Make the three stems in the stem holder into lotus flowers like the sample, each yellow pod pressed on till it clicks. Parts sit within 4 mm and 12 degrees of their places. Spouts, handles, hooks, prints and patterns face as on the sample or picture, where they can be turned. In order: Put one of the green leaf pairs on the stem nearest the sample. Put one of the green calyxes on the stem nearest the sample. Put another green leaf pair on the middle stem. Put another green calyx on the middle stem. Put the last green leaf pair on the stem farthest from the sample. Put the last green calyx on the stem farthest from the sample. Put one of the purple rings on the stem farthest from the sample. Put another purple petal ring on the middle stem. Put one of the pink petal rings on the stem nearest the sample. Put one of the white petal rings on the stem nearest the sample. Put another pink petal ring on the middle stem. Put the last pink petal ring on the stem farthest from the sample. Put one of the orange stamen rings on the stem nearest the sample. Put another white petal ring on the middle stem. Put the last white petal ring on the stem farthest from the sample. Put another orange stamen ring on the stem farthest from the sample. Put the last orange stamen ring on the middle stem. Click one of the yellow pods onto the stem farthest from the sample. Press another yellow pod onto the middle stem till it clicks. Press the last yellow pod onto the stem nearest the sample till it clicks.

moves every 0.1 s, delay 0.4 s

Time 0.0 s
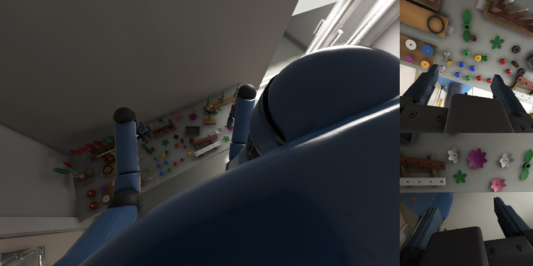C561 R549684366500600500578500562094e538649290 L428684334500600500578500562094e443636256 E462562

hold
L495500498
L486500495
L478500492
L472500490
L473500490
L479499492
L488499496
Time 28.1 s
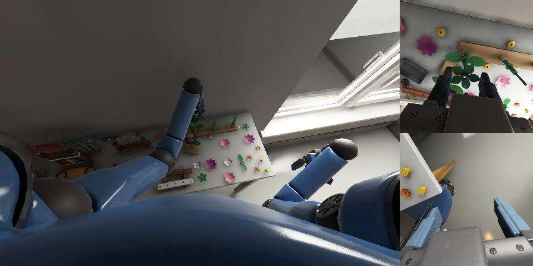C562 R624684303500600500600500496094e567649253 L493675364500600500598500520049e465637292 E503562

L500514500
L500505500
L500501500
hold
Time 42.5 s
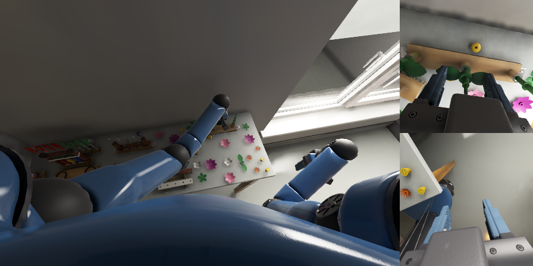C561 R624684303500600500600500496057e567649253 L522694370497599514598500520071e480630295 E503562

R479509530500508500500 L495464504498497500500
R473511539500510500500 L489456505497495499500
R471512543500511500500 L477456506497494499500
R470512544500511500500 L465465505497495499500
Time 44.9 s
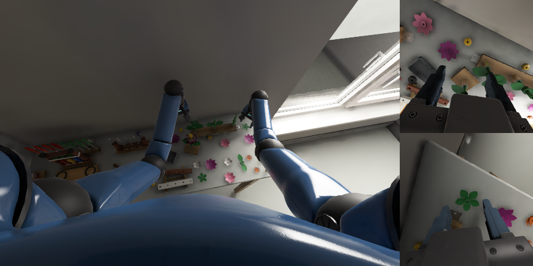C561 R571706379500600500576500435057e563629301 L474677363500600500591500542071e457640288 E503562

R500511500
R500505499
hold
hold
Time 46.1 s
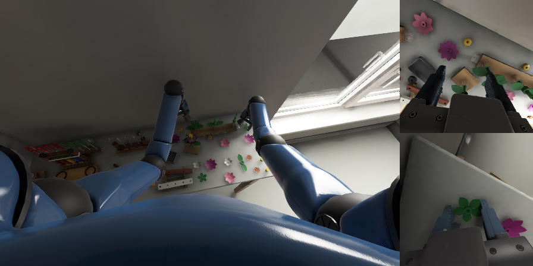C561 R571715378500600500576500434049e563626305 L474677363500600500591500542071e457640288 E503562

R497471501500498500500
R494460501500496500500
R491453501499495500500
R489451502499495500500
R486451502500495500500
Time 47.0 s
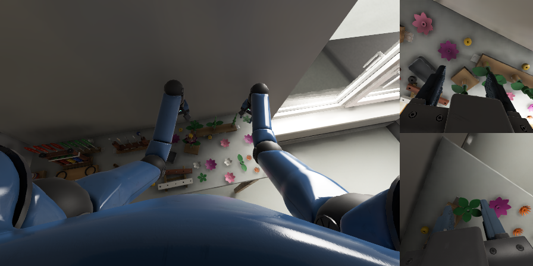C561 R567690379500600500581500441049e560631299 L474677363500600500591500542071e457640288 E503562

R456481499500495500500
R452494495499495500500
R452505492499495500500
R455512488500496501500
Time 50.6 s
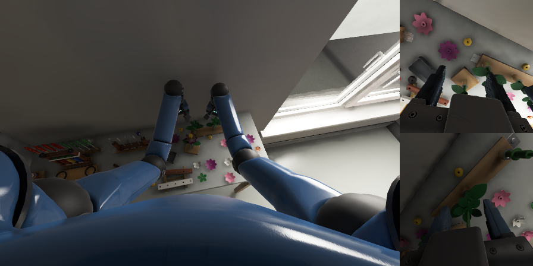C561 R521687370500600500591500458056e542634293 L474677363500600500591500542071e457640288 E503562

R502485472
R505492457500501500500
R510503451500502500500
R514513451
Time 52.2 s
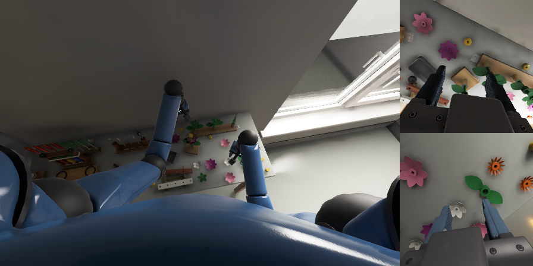C561 R554704320499600501588501453056e556650240 L474677363500600500591500542071e457640288 E503562

hold
hold
R500512501499501499474
R500523501
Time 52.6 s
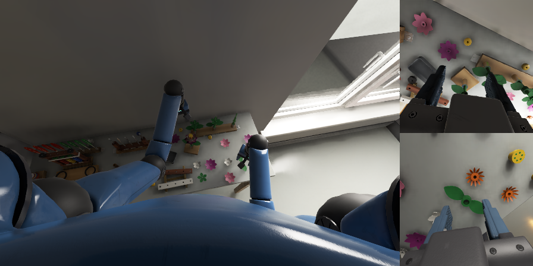C561 R560706319499600501588501453056e556650238 L474677363500600500591500542071e457640288 E503562

R500519501
R500510500
R499505500
hold
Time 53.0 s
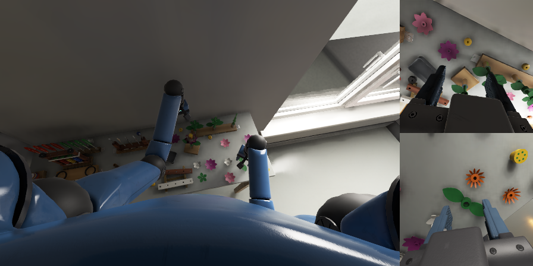C561 R560710319500600500588499452056e556650239 L474677363500600500591500542071e457640288 E503562

R500499500
hold
hold
hold
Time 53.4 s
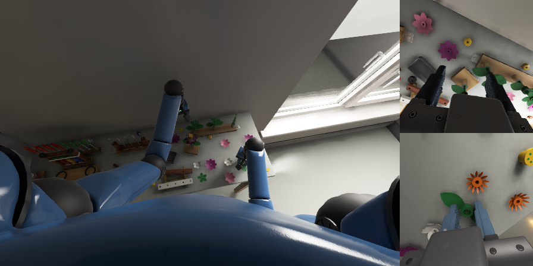C561 R560715319500600500588499452030e556650239 L474677363500600500591500542071e457640288 E503562

hold
R500500500500500500489
hold
hold
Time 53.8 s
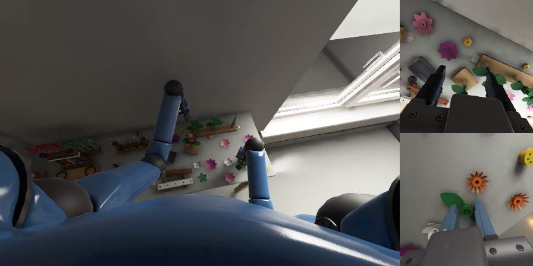C562 R560714319500600500588500452030e556650239 L474677363500600500591500542071e457640288 E503562

hold
R500498500
R500490501500498500500
R499480502500494500500
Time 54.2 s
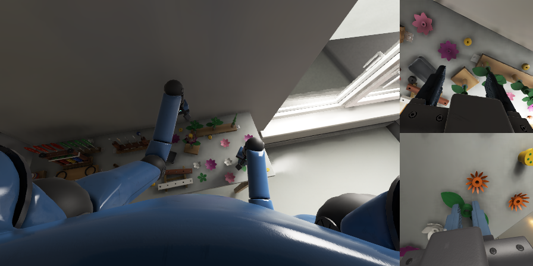C561 R560714319500600500588500452021e556650239 L474677363500600500591500542071e457640288 E503562

R499475507500489500500
R498474512500485500500
R497475515500483500500
R497476517500482500500
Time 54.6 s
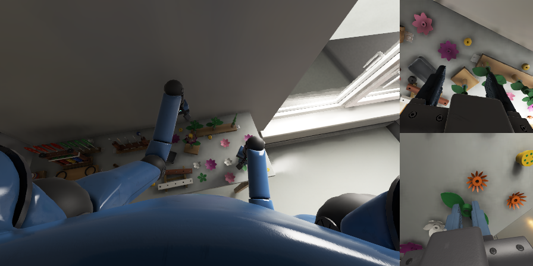C561 R560711319500600500589500455021e556650239 L474677363500600500591500542071e457640288 E503562

R497477519499482500500
R497478521499483500500
R497480522500483500500
R497481522500483500500
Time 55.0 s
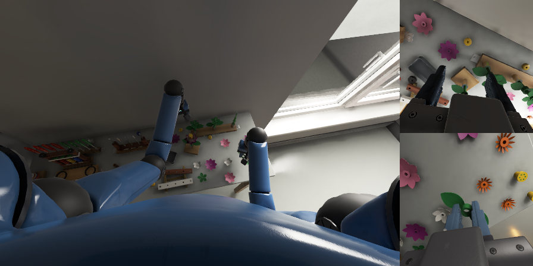C561 R559700325500600500597500477021e556650244 L474677363500600500591500542071e457640288 E503562

R497481522500483500500
R496481523500482500500
R496482524500482500500
R497484525501483500500
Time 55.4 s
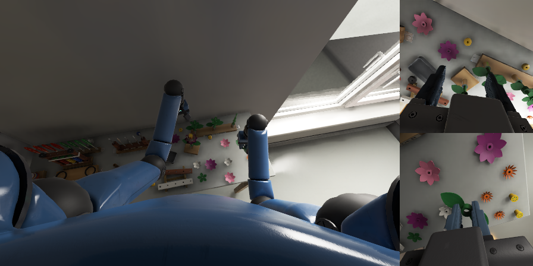C561 R557689335501600500600499507021e556649258 L474677363500600500591500542071e457640288 E503562

R496485526502483500500
R496485526502483500500
R496486527501483500500
R496487527501482500500
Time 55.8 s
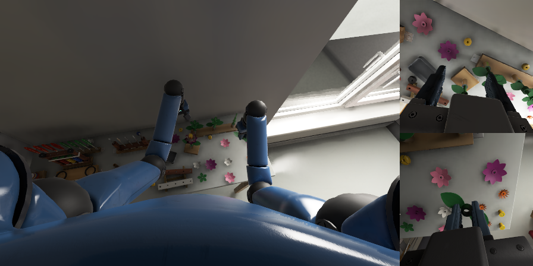C561 R556682345501600500595499531021e556647267 L474677363500600500591500542071e457640288 E503562

R496489527500482500500
R496491527498483500500
R495493528498483500500
R495495528499483500500
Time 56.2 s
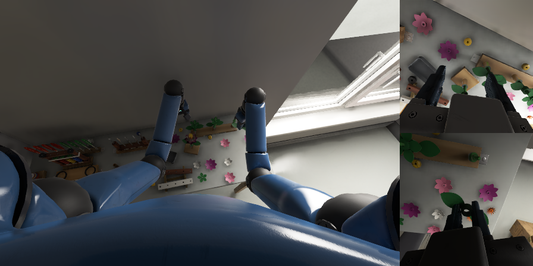C561 R553675358500600502581498559020e555642281 L474677363500600500591500542071e457640288 E503562

R496497524500485500500
R498499519501489500500
R499500510501494500500
hold
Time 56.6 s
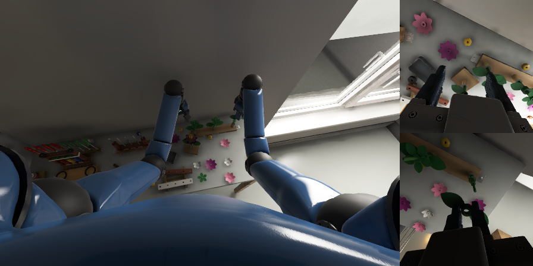C561 R551673369500600500565500576020e554637291 L474677363500600500591500542071e457640288 E503562

R500500500
R500500500500500500500
hold
hold
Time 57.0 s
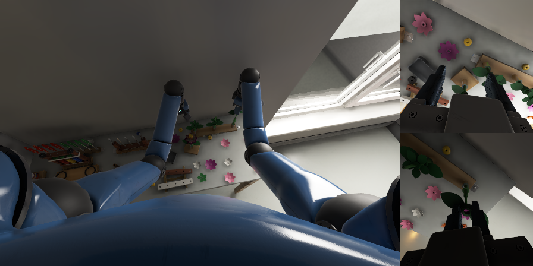C562 R550672376500600500553500585020e554632298 L474677363500600500591500542071e457640288 E503562

R500502500500498500500
R499505499500496500500
R499507499
R500509499
R500517499
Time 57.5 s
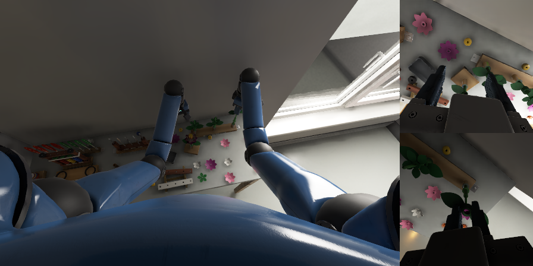C562 R550672376500600500553500585020e554632298 L474677363500600500591500542071e457640288 E503562

R500526500
R500524500
R500519500
R500519500
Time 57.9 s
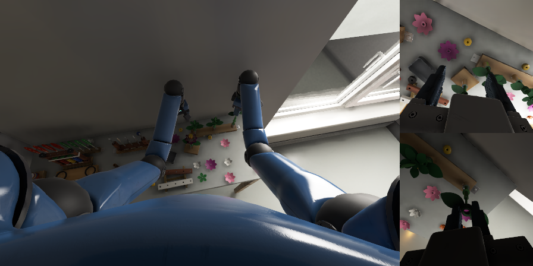C561 R550676376500600500550500586020e554632297 L474677363500600500591500542071e457640288 E503562

R500521499
R500518499500500500497
R500511500
R500505500
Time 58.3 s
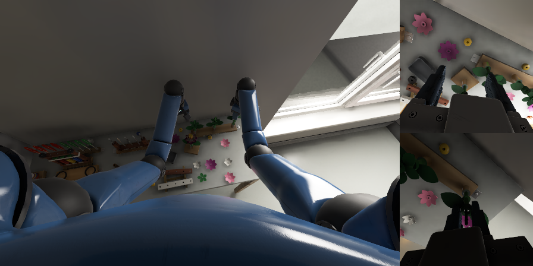C562 R550686376500600499550500586020e554633297 L474677363500600500591500542071e457640288 E503562

hold
hold
hold
R500500500
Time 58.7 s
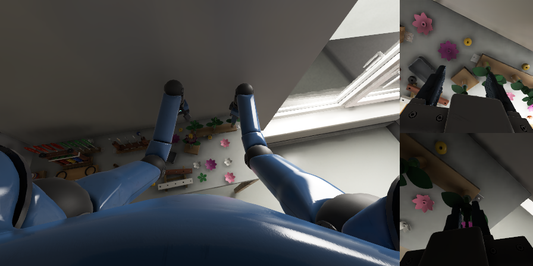C561 R550694376500600499550500586021e554633296 L474677363500600500591500542071e457640288 E503562

hold
hold
hold
R500500500500500500536
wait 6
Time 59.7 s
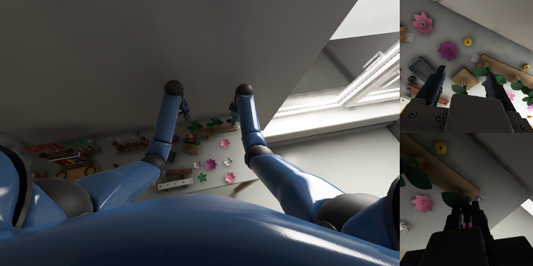C561 R550694376500600499550500586021e554633296 L474677363500600500591500542071e457640288 E503562

hold
R500497500
R500488500501499500500
R499476500501497500500
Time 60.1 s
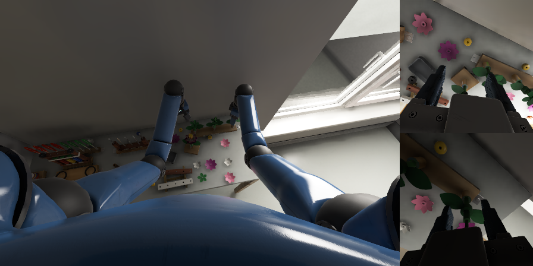C562 R550694376500600499550500586057e554633296 L474677363500600500591500542071e457640288 E503562

R496463498500494500500
R493454496500492500500
R489452492502491500500
R484455487504490500500
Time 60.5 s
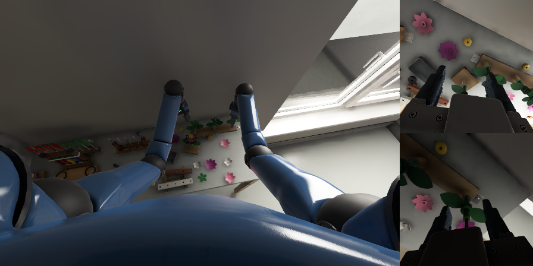C562 R550692376500600500550500587057e554633296 L474677363500600500591500542071e457640288 E503562

R477469477508490501500
R471484468511490501500
R469501462507490501500
R470514460501490500500
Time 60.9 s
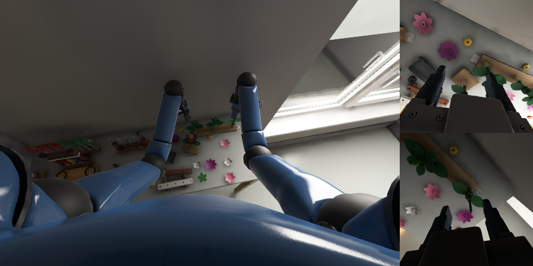C562 R547673374500600502540498592057e552634295 L474677363500600500591500542071e457640288 E503562

R472523460496490499500
R474528461493490499500
R476530462492490499500
R478530462492490498500
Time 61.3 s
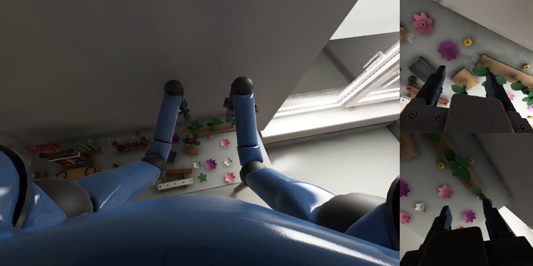C561 R536665361498599515525486596057e549641282 L474677363500600500591500542071e457640288 E503562

R479530461494490498500
R479530462497490499500
R479530462498491500500
R480530462499491500500
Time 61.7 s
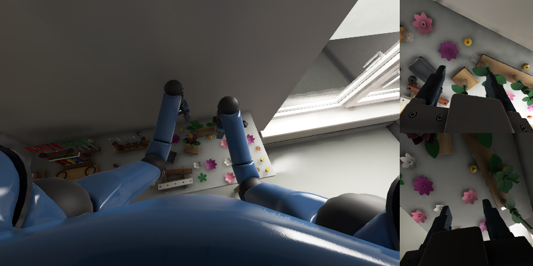C562 R523678341499600505508495600057e548647266 L474677363500600500591500542071e457640288 E503562

R481529461500490500500
R482527460500490501500
R484524460500491501500
R486519461500491500500
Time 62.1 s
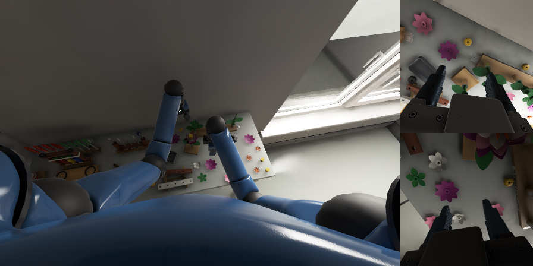C561 R514692324500600500493500600057e551649254 L474677363500600500591500542071e457640288 E503562

R490512469500493500500
R494506478499496501500
R497502489499498501500
hold
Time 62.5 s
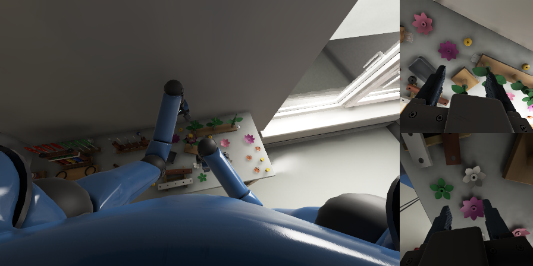C561 R506704306501600500478500598057e557650243 L474677363500600500591500542071e457640288 E503562

hold
hold
hold
R500514499
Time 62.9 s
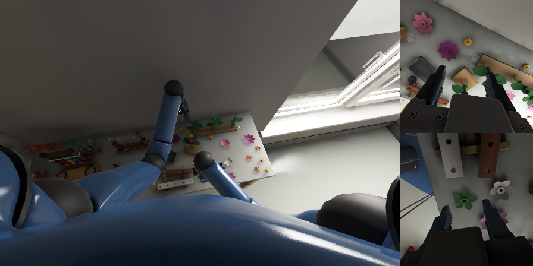C561 R504706298500600500472500596057e559650241 L474677363500600500591500542071e457640288 E503562

R500527499
R500522499
R500512500
R500505500
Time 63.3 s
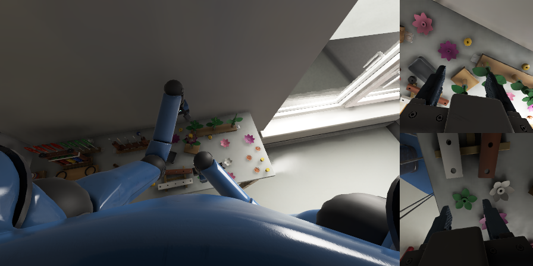C561 R504706298500600500472500596057e559650240 L474677363500600500591500542071e457640288 E503562

hold
hold
hold
hold
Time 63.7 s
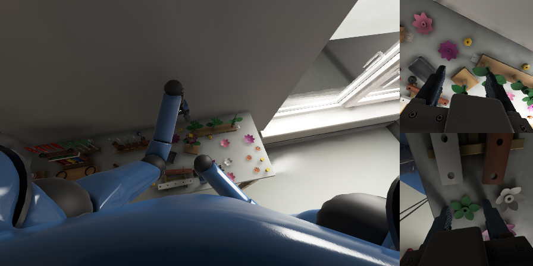C561 R504715298500600500472500596057e559650240 L474677363500600500591500542071e457640288 E503562

R500501500
hold
hold
R500501500500500500490
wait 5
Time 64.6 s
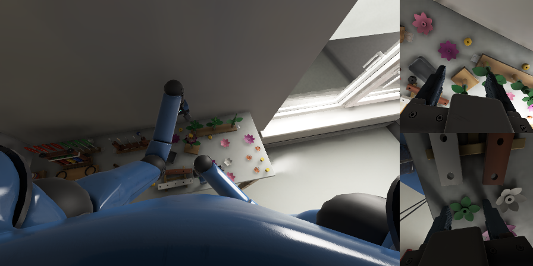C561 R504715298500600500472500596056e559650240 L474677363500600500591500542071e457640288 E503562

R500495500
R501484501500501500497
R505471508500503500500
R511462517500504500500
